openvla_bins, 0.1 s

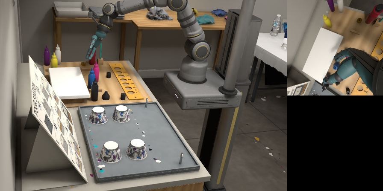R -248 -200 1585, -28 77 -57, -29 50 82, 66, tips 12 0 105, 18 79 106, 3 79 106. Base. Camera 741, 10 -89 -45

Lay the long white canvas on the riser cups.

126 125 134 122 142 128 209 128 128 128 128 128 128 128 128 128 128 128 128
